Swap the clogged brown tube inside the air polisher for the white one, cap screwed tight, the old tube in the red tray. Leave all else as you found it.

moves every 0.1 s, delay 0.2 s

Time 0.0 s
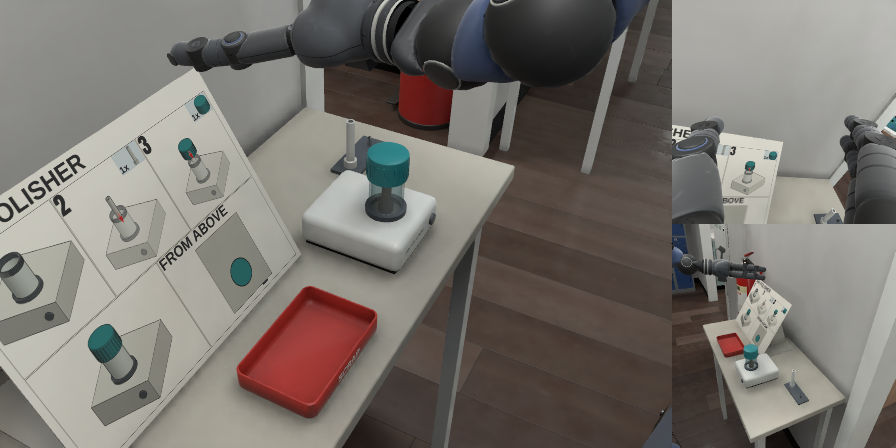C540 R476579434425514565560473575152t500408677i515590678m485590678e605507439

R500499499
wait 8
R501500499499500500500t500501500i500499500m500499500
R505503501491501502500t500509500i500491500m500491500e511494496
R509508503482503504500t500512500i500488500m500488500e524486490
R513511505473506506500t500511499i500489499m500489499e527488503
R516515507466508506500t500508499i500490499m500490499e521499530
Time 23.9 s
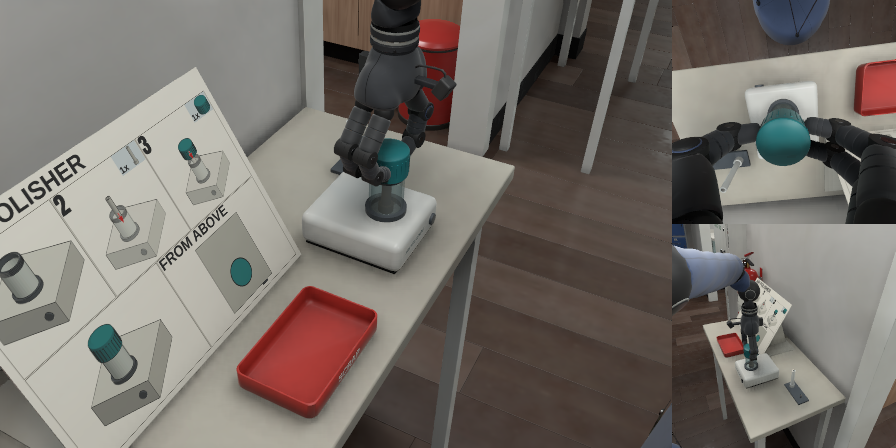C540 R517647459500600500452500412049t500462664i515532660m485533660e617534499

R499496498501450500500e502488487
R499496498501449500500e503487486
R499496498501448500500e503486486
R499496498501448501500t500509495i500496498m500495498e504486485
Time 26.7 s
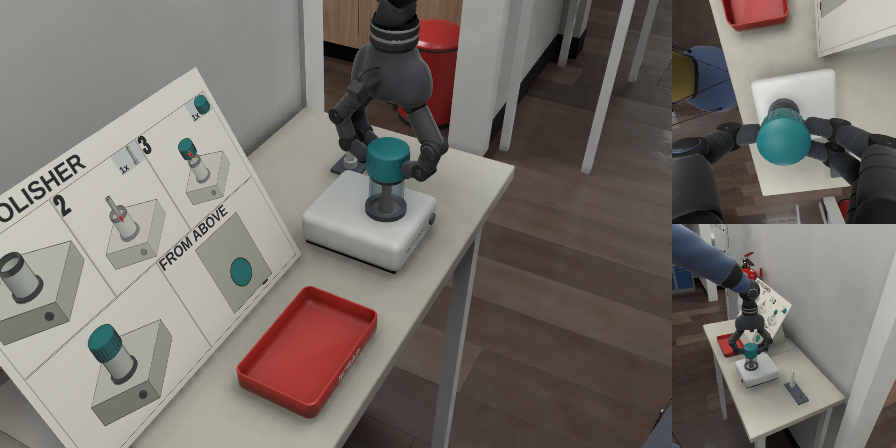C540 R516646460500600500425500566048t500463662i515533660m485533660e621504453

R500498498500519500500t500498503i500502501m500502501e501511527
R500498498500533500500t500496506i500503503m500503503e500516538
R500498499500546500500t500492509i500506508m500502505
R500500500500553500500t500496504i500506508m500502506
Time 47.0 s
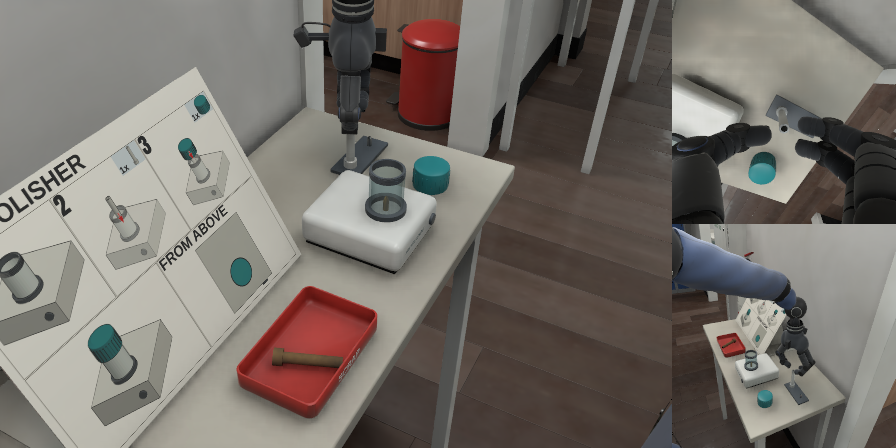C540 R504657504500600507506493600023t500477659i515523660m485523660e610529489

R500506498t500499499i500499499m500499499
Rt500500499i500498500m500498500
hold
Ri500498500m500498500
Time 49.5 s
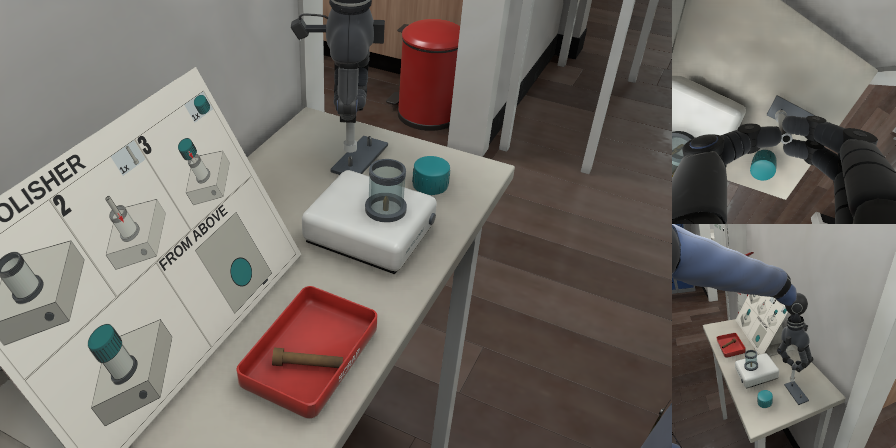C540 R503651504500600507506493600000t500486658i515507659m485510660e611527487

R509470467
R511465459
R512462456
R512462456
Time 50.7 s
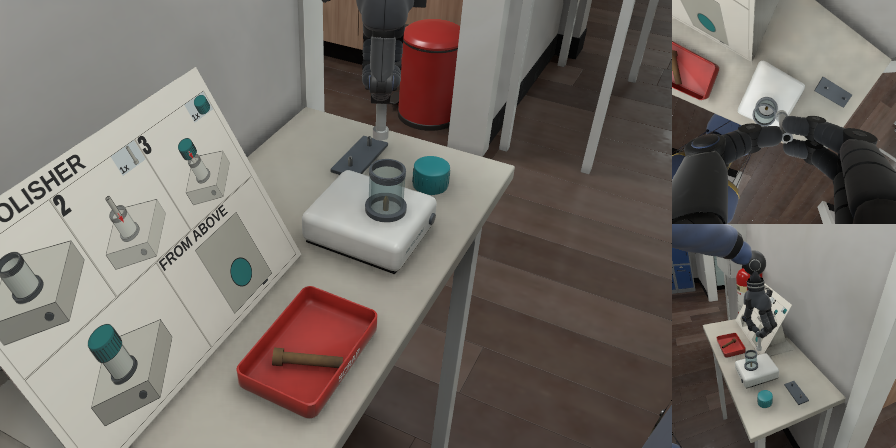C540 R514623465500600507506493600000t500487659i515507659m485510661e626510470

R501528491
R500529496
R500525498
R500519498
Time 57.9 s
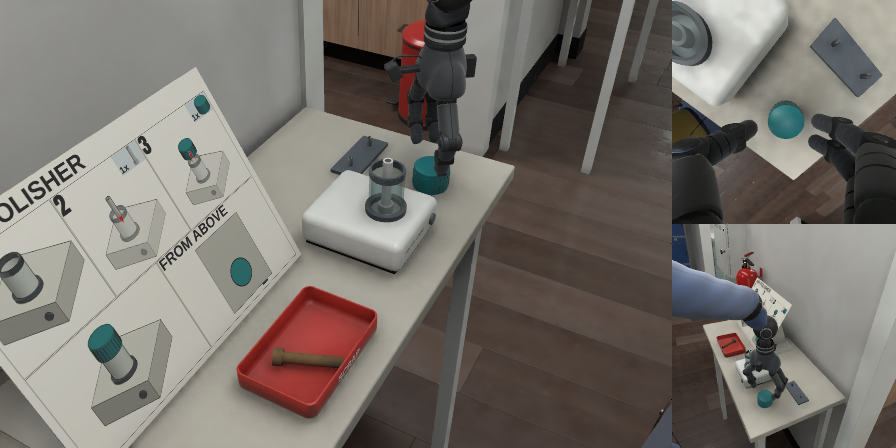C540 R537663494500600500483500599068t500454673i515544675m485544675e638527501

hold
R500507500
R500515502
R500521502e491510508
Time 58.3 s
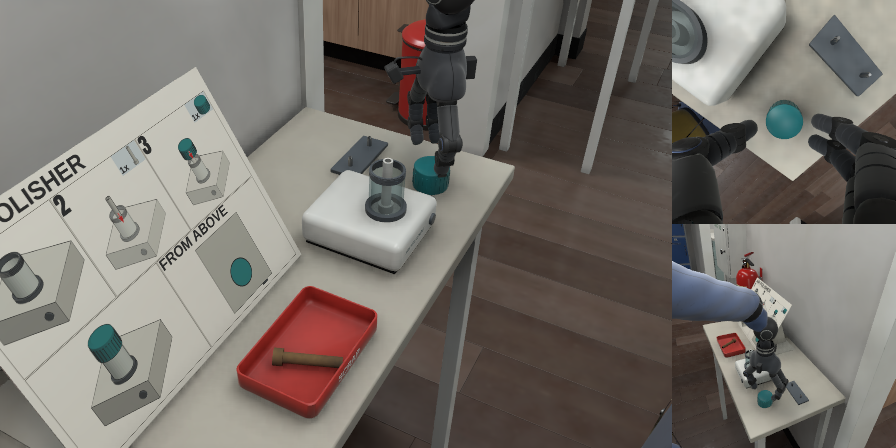C540 R537664494500600500483500599068t500454673i515544675m485544675e638528502

R500521500
R500518498
R500514498
hold
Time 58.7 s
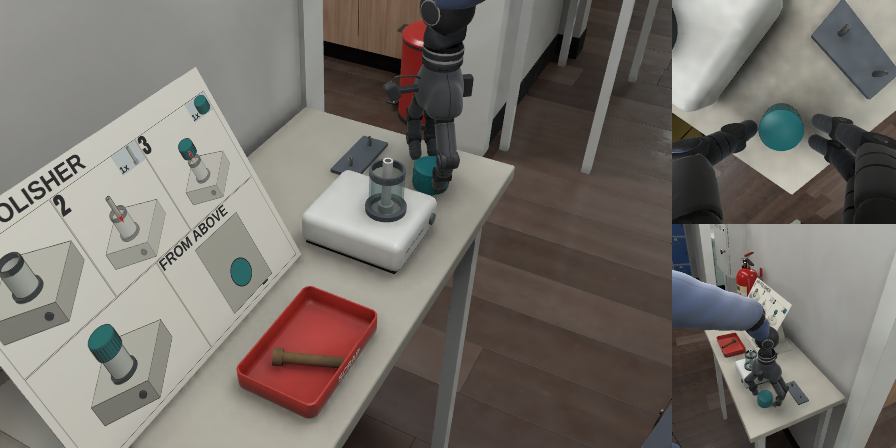C540 R537673495500600500483500599068t500454673i515544675m485544675e634531505

R500501499
hold
Rt500506493i500491487m500492487
R500499499t500512487i500488485m500488485
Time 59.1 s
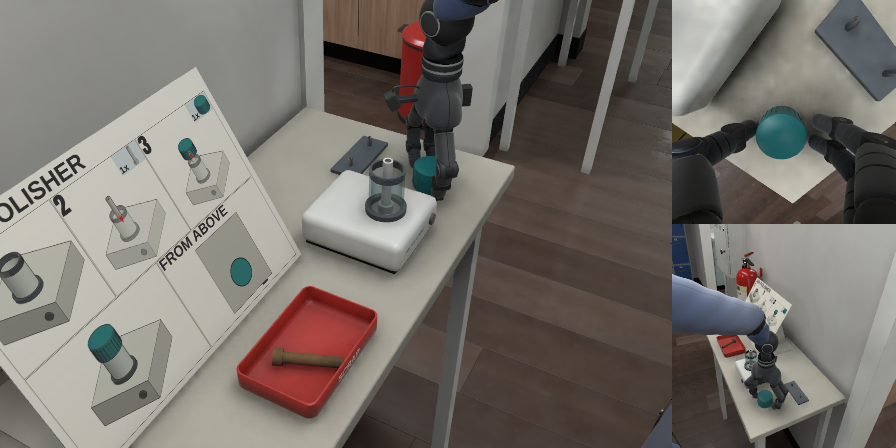C540 R537675495500600500483500599068t500454673i515544675m485544675e634533505

Rt500511488i500494493m500493492
Rt500504498i500502503m500502503
Rt500502503i500500505m500500505
Rt500504503i500494501m500495502
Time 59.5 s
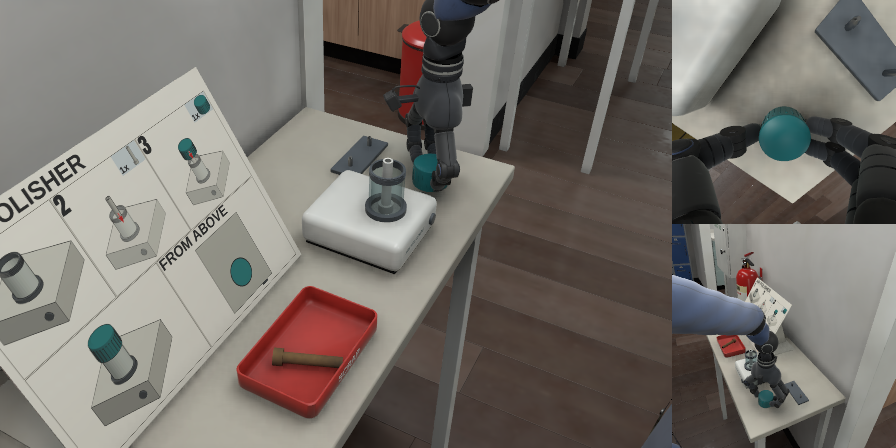C540 R537675495500600500483500599051t500464662i515537665m485537665e634533506

Ri500492499m500493499
Rt500505497i500493496m500493496
Rt500506496
Rm500496497
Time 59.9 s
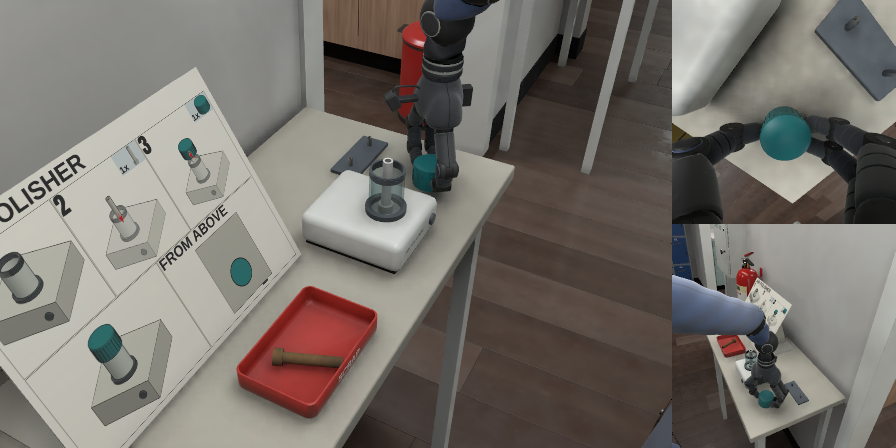C540 R537675495500600500483500599049t500463666i515534667m485534667e634533506

hold
R500492498m500496498
R499479497i500495498
R496465492500499500500
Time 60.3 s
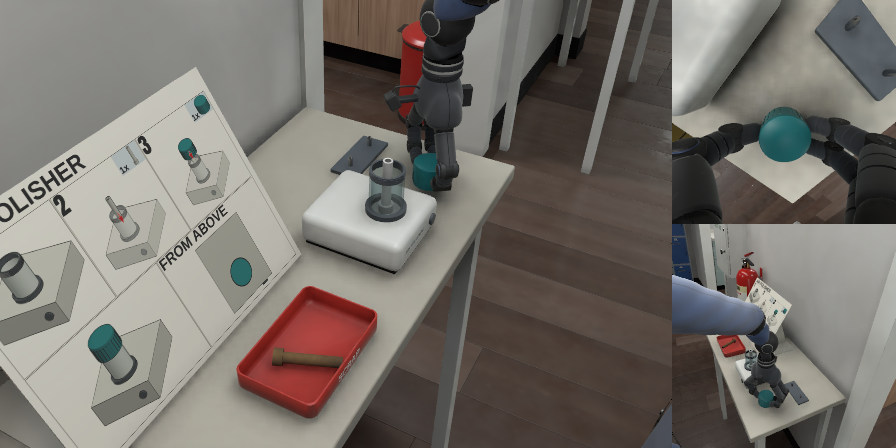C540 R537674495500600500483500599049t500463664i515534665m485534665e634532505

R491456483500497500500e503481480
R486452476500496500500t500507497i500495497m500496498e499478474
R484452473500496499500
R483454473500495499500
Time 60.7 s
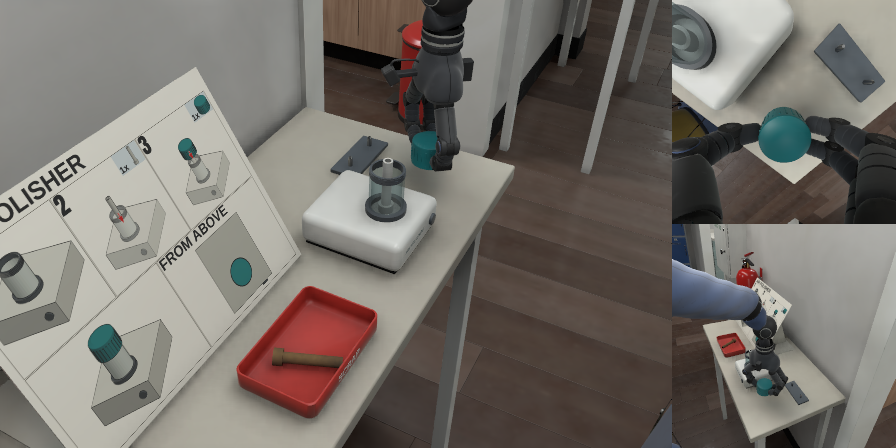C540 R534658489499600500480500598049t500463664i515534664m485534664e637524497

R483457472500494500500i500494497m500495497
R484463472500493500500
R487472474500492500500
R487481477500492500500
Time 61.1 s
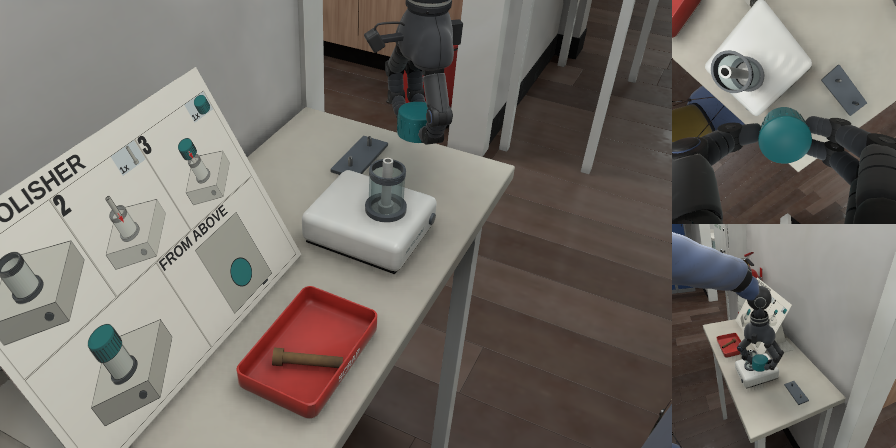C540 R527640478500600500472499596048t500463663i515534662m485534663e635517487

R488488478500493500500
R486494475500492499500
R483500469499491500500
R484508470499492500500
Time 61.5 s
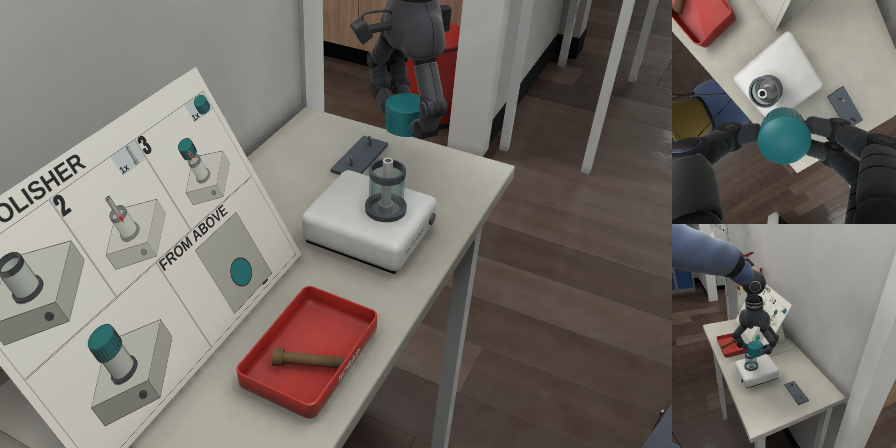C540 R521635469500600501461499592048t500463663i515534662m485533662e631514480

R489516478500495500500e482505497
R494519488
R498518495
R500515498
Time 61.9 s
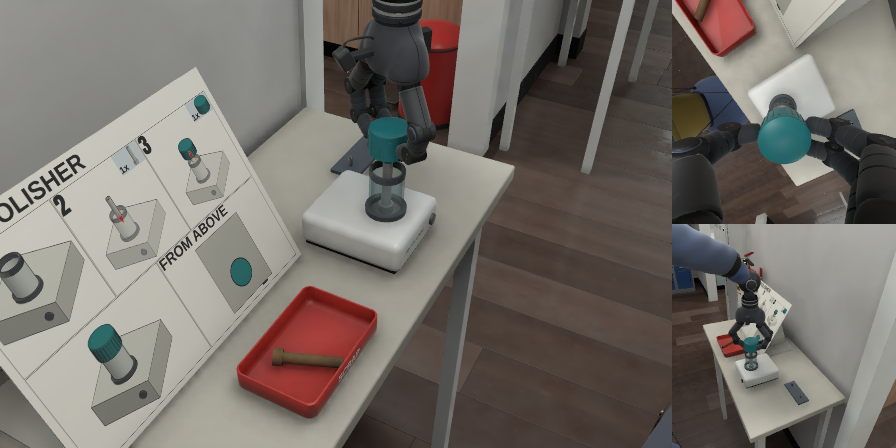C540 R516640460501600501454500589048t500463663i515534662m485533662e623515478

R500512499
R500507498
hold
R500500498500499500500
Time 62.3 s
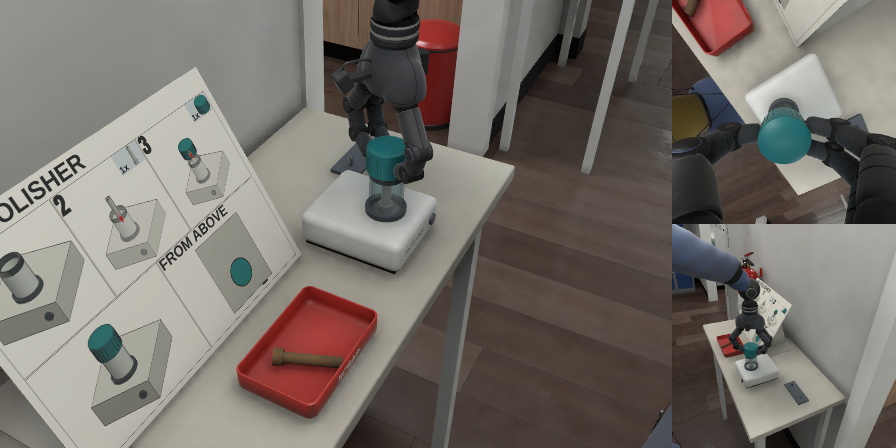C540 R516646460500600500454500589048t500462664i515533662m485533662e621517480

hold
hold
R500500499500521500500
R500500499499542500500
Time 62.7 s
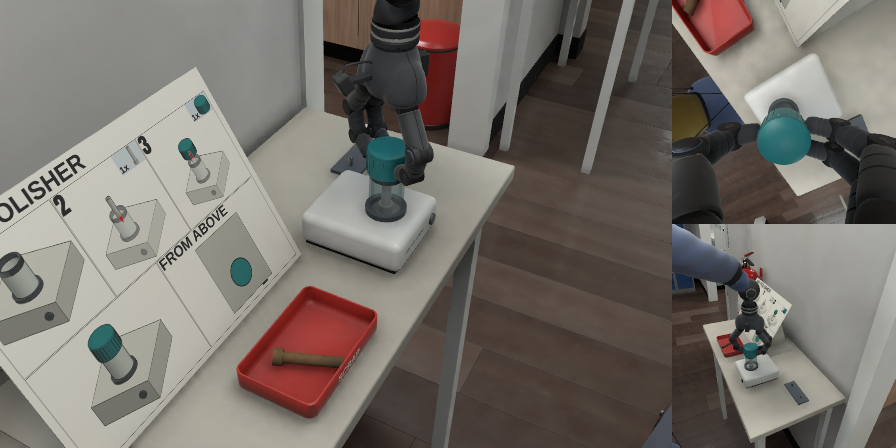C540 R516646460500600500453500588048t500462663i515533662m485533662e621517480

R500500499499552500500e497515520
R500500499499553500500
R500500498500553500500
R500500499499553499500e495515517
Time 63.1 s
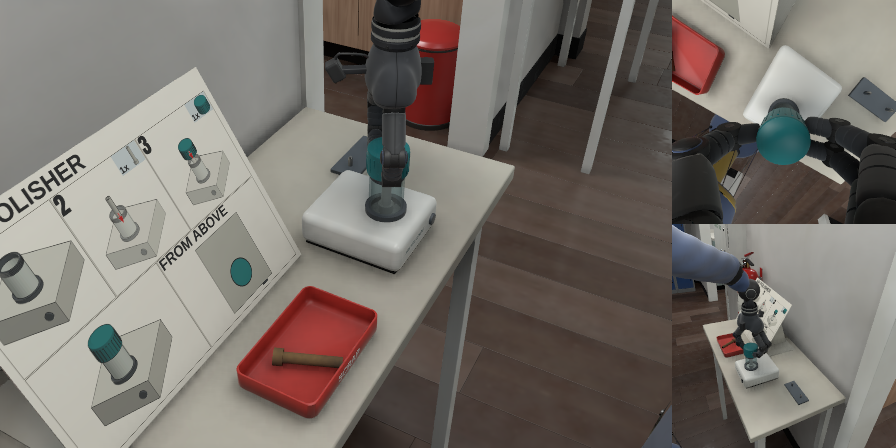C540 R516646460499600500518500598048t500462664i515533661m485533662e621522487

R500500498499553499500
R500500498499553500500
R500500499500552500500
R501500499500552500500e495514514
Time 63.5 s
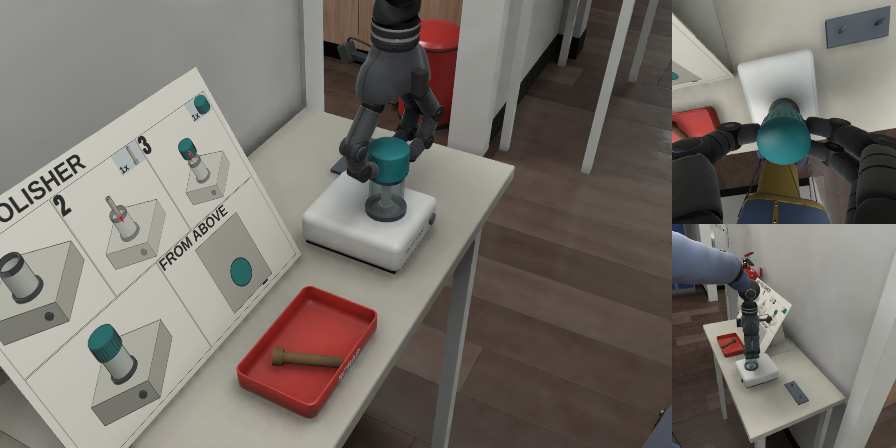C540 R516646459500600500581500559048t500462664i515533661m485533662e619528494

R500500498500552500500
R500500498499551500500
R500501498499550500500e495515513
R500500498500550500500
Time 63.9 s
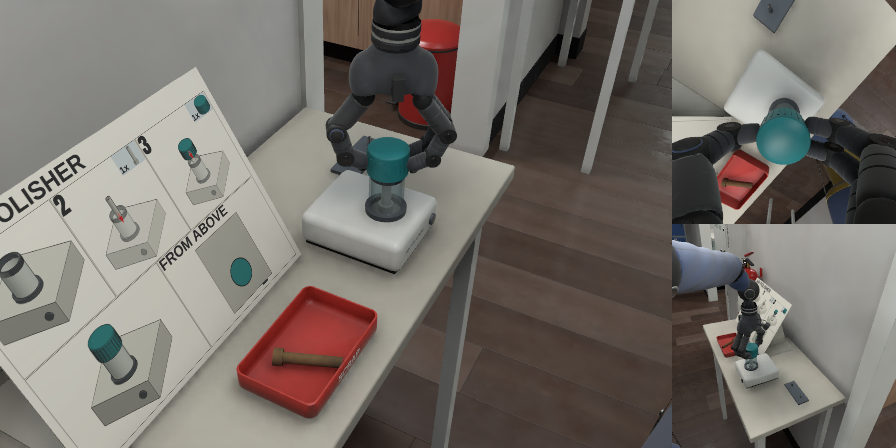C540 R517646459500600500599500489048t500462664i515533661m485533662e617534500

R500500498500550500500
R500501498499550500500e496515511
R500500499499550500500
R500500498500550499500
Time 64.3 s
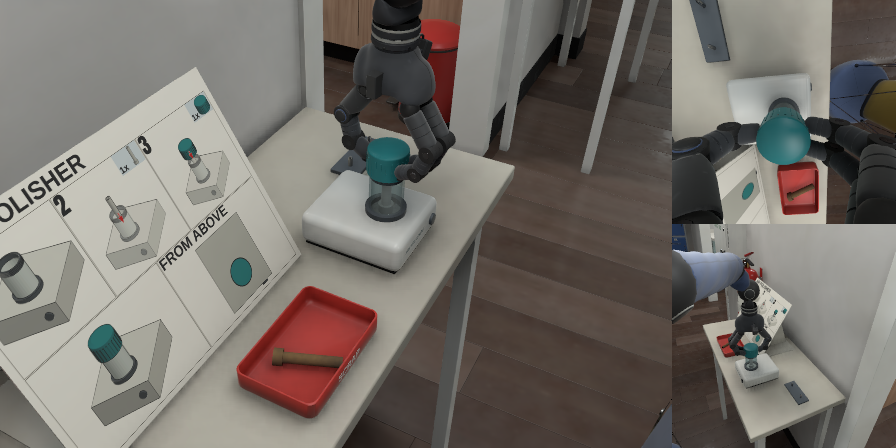C540 R516646459500600500567500426048t500462663i515533661m485533662e616539504

R500501498500550499500e494513509
R500501498500550500500
R500500498500550500500
R500500499500549499500e494512508
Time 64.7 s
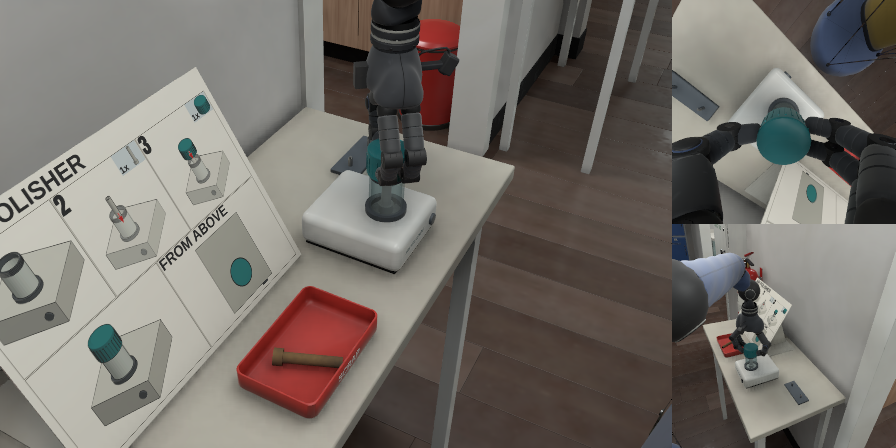C540 R516646459500600500501500400048t500462663i515533661m485533662e614544507

R500501498500547499500e496507504
R500501498500547500500e501496497
R500500498500548500500e501497497
R500500498500549500500
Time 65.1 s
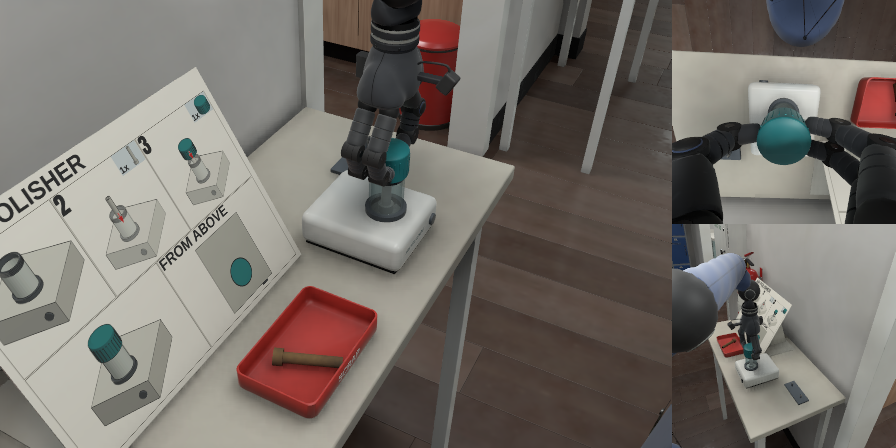C540 R516646459500600500436500423048t500463663i515533661m485533662e614546508

R500501499499548500500e496510506
R500501499499546500500e500497498
R500500498500546499500e501494496
R500500499500548499500
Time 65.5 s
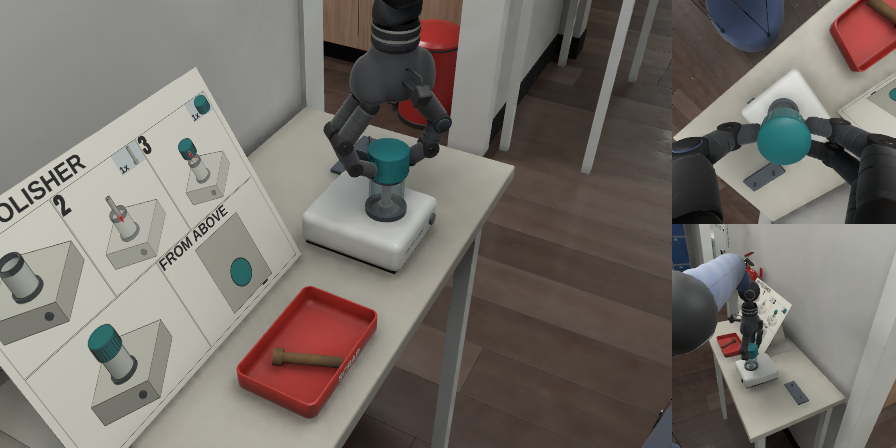C540 R516647459500600500402499481048t500463663i515533661m485533662e614546509

R499501499500542500500e497509506
R500501499500524500500
hold
hold
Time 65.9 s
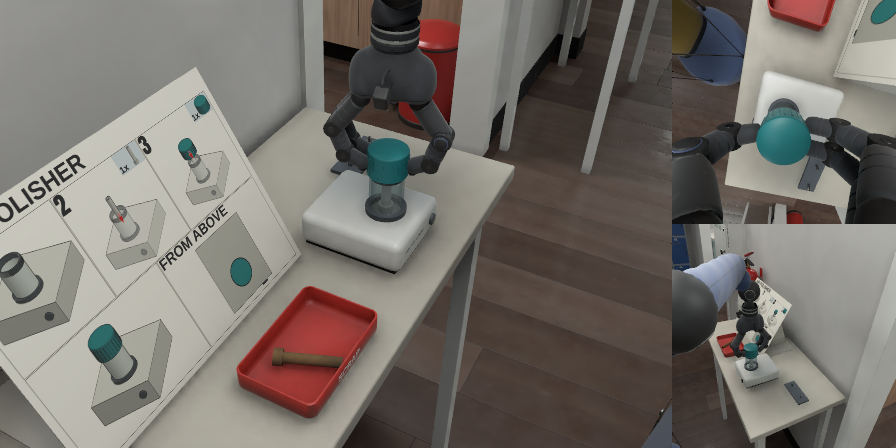C540 R516647459500600500407500535048t500462663i515533661m485533662e613547509

R500499499500500500500
hold
hold
hold
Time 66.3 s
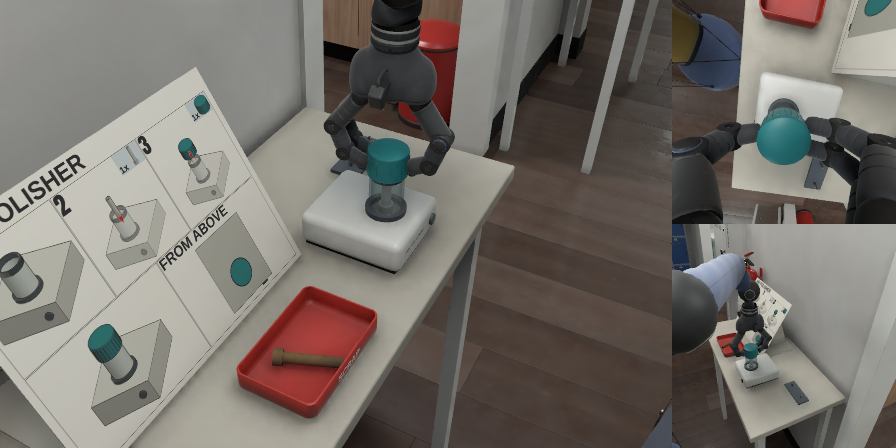C540 R516647459500600500407500537048t500462663i515533661m485533662e613547509

R500499499500500500500
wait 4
R500500499500496500500t500504499i500497500m500498500e501497498
R500501499500492500500t500501500i500499500m500499500e502492494
R500500499500487500500t500498502i500501502m500501502
R500500499500481500500t500498504i500503505m500503505
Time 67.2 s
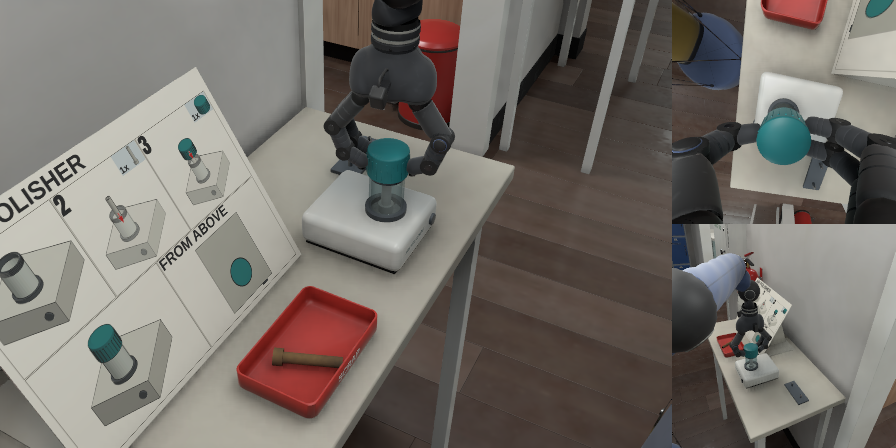C540 R516647459500600500405500532049t500462663i515533662m485533662e614545508

R500501499500468500500t500497505i500501505m500502505
R500500498501456500500t500498504i500502505m500502505e502490492
R500498497501450500500t500497502m500501502
R500497497501449500500t500499501e503486490
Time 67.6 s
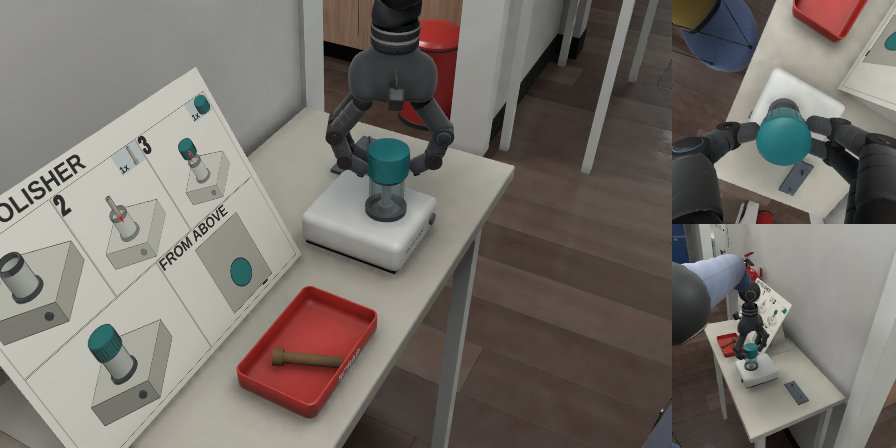C540 R516647460500600500401500490055t500459669i515536667m485536667e615542506

R500498499500449500500t500500499i500501500m500501500
R499498499500449500500i500502500m500502500e504488491
R500499499500449500500t500501498
R500497498501449501500i500502500m500502500e505487489
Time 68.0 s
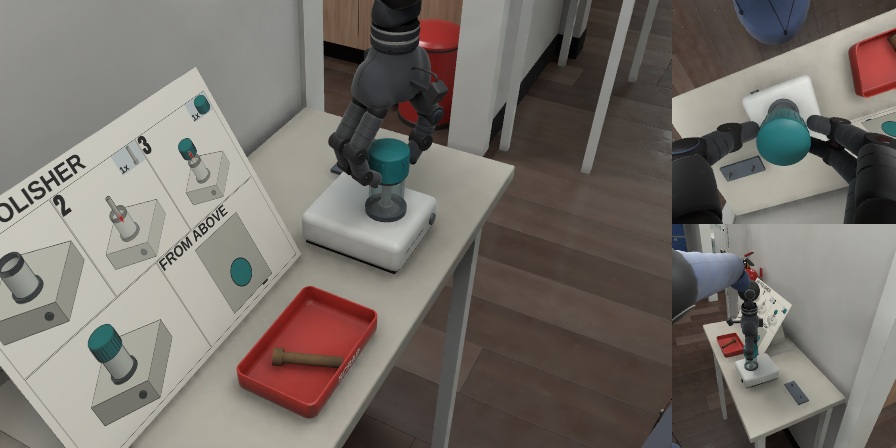C540 R516647459500600500434500425057t500458669i515538668m485538668e616537502

R500498498501449501500
R500498498500449500500e504488488
R500499499500449500500
R500498499500449500500
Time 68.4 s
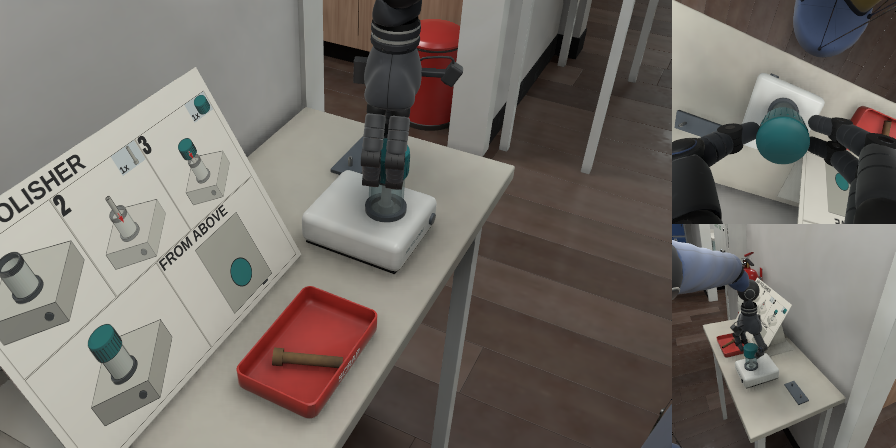C540 R517646459500600500502500400059t500458668i515539668m485539668e618531497

R500498499501449500500e503487487
R500498499501449501500
R500498498500449501500e504486485
R501499499500449500500
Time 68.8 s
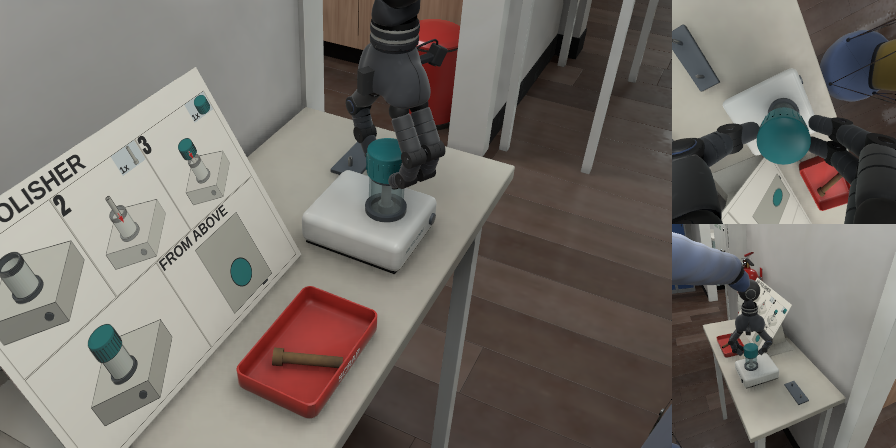C540 R516646459500600500569500427059t500458668i515540668m485539668e619525491

R500498499501449500500
R500498499501450501500e502488485
R500498499500450500500
R500498498500449500500
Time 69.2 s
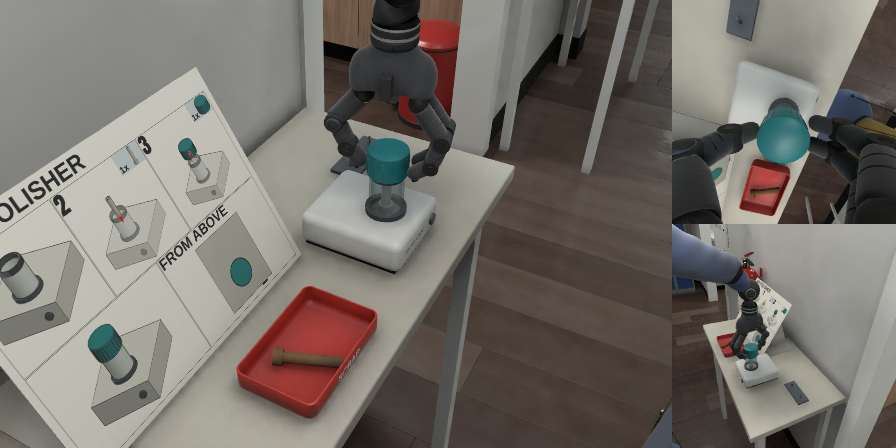C540 R517646460500600500600500493059t500458667i515540668m485539668e621520484

R500499498500449500500e502489482
R500499499500448501500
R500498499500447501500
R499498499500447500500e500488479
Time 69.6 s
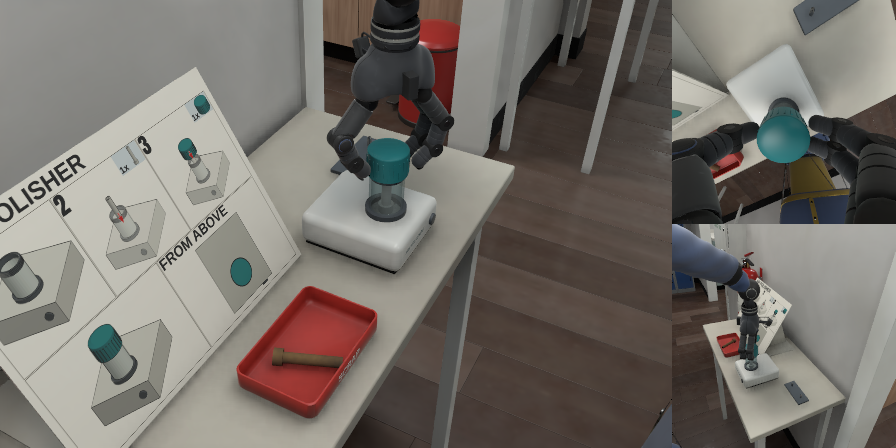C540 R517646459500600500578500562059t500458667i515540668m485539668e622514476

R499498499501447500500
R499498498501446500500
R500498499500446500500t500502497i500496494m500496494
R500498499500447500500t500505492i500496493m500495493e499491478
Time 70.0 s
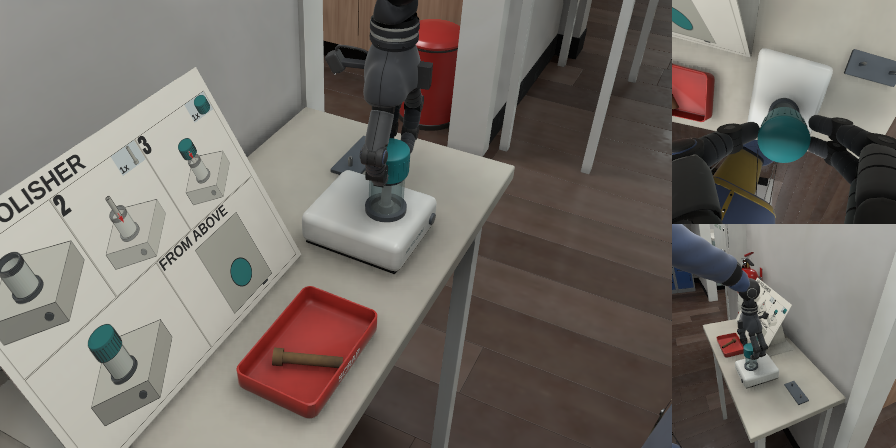C540 R516645459500600501512499599059t500458667i515540668m485539668e622509466

R500498499500451501500i500496493m500496493
R500498498500471501500t500503497i500496497m500496497
R500499499500494500500t500501504i500499501m500499501e498503507
R499499499500508500500t500504504i500497501m500496501
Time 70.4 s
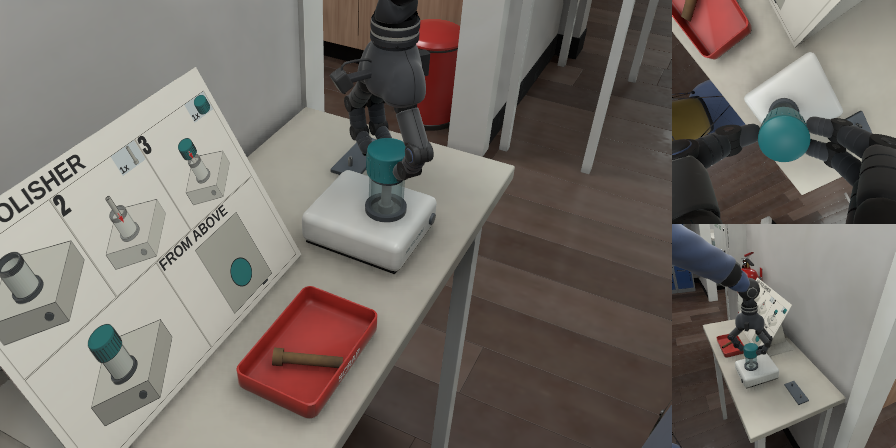C540 R516645459500600500451500587051t500462661i515535661m485536661e622506458

R500499499500515500500t500507502i500496500m500494500
R500499498500530500500
R500500498500545500500t500509495i500495496m500493495
R500500499500552500500i500494496
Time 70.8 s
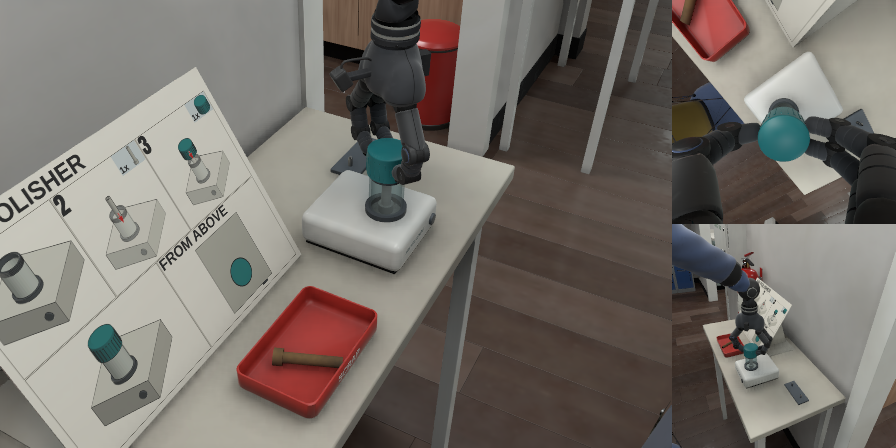C540 R516645460500600500472500596049t500463665i515534662m485534663e622508464

R500500499500553500500e498512522
R500498499500552500500i500495498m500494498
R500498498500552500500m500495498
R500498498500552499500e497513520
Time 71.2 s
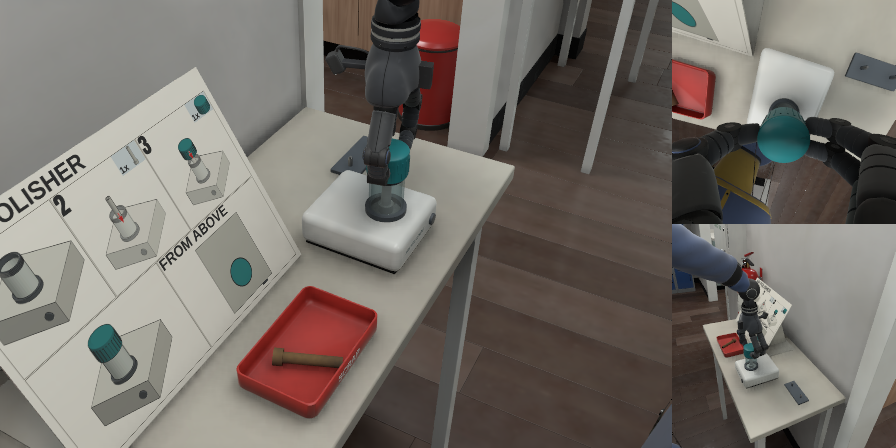C540 R516646460500600500545500589049t500462663i515533660m485534660e622513473

R500497498500553499500
R500497498500553500500e497513519
R500498498500553500500
R501497498500552500500e497513518
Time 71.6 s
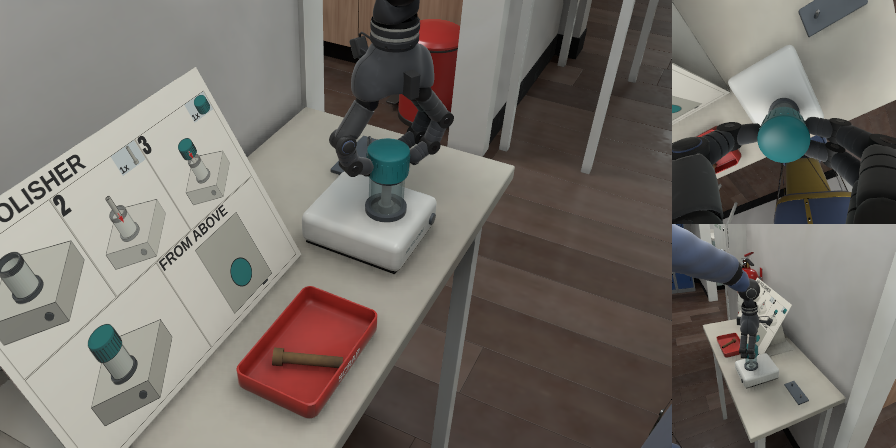C540 R516646460500600500594500533049t500463663i515533660m485534660e621518482

R500497498500552500500
R500498498500553500500e497514517
R500498498499553500500
R500498498499552500500e496514515
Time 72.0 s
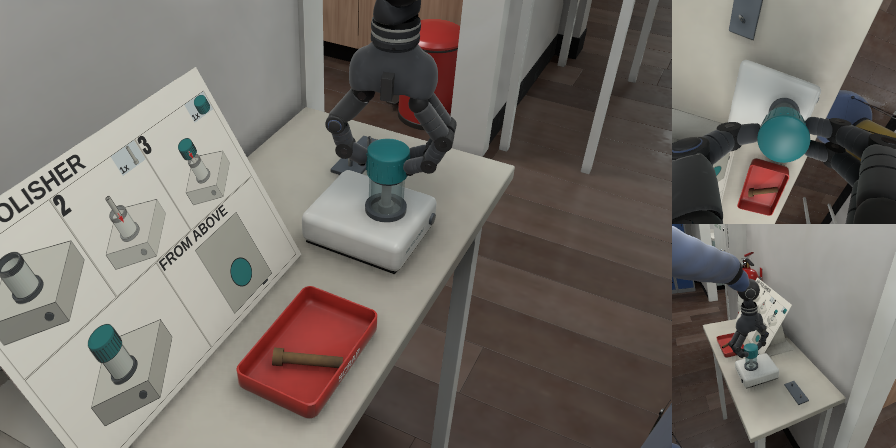C540 R516646459500600500591500459049t500462663i515533660m485534660e620524489

R500497498500552499500
R500497498500552499500
R500498498500552500500e495514514
R500498498500551500500
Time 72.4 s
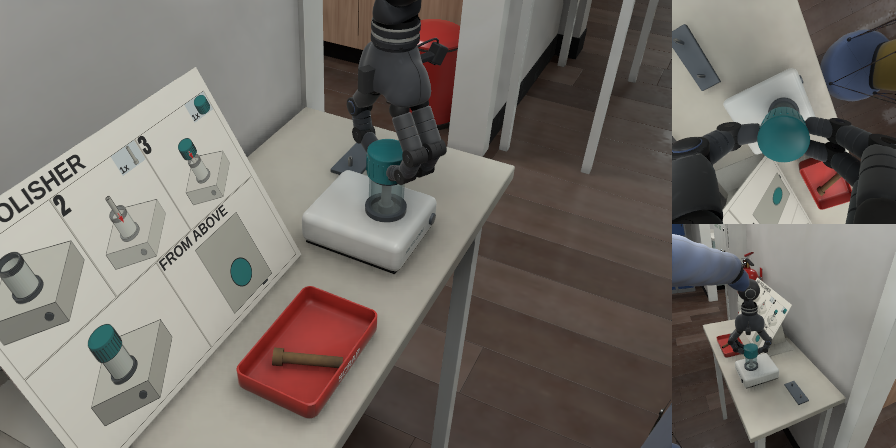C540 R516646459500600500538500407049t500462663i515533660m485534660e618530496

R500497498500550500500
R500498498500550500500e496514511
R500497498500550500500m500496499
R500497498499550499500e495512510
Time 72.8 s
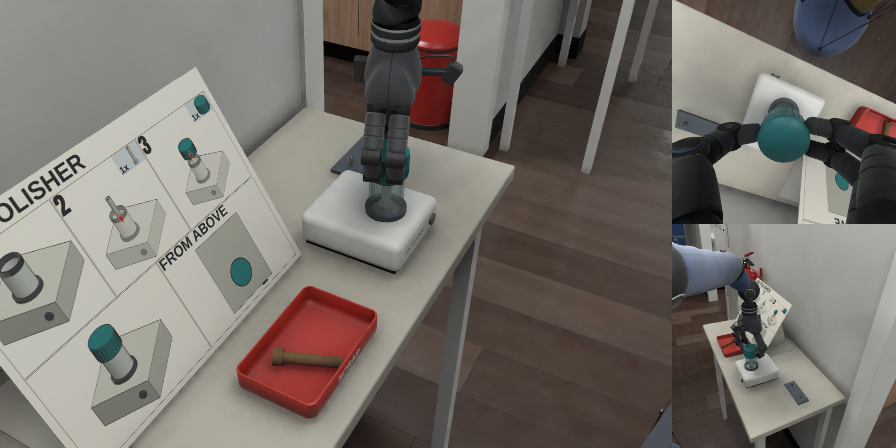C540 R516646459500600500466500406049t500462663i515533660m485534660e617535501

R499498499499550500500
R499498499500550500500e496512510
R500498498500550500500
R500498498500550499500e496512508
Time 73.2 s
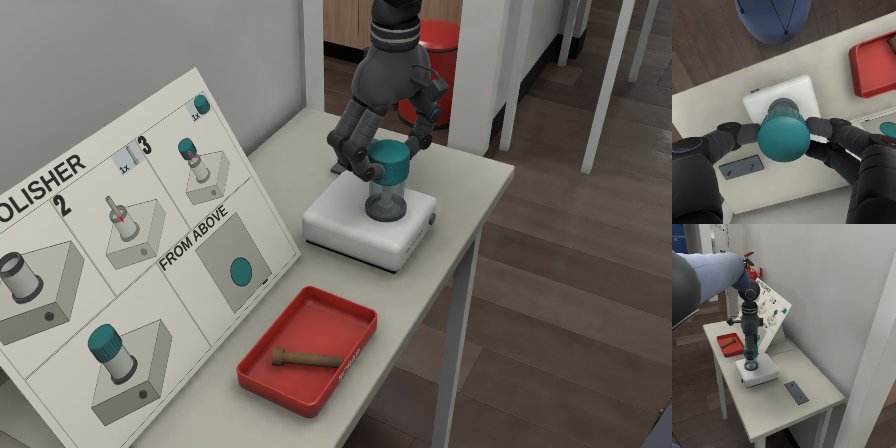C540 R516646459500600500412500452049t500463663i515533661m485534661e615540505

R499498499499550500500
R500498499500550500500e496511508
R500498499500547500500
R500498499500530499500
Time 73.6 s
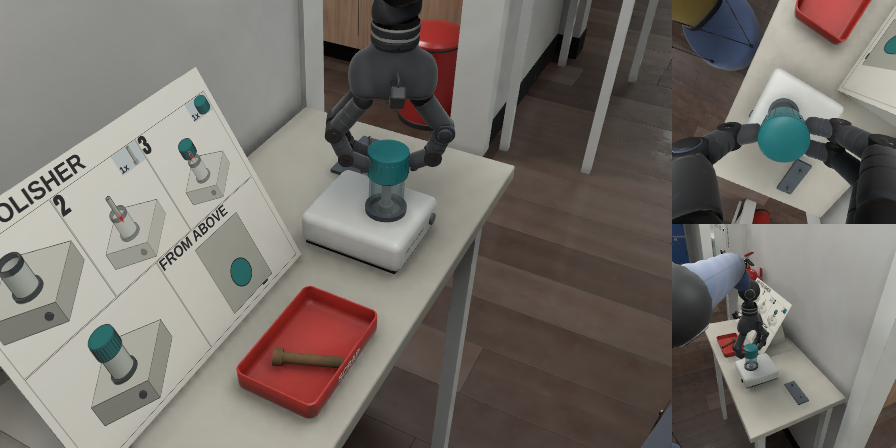C540 R516646459499600500403499523049t500463663i515533661m485534661e614545508

R500497499500512500500
R500497499500502500500
hold
Rt500506498i500496499m500497500
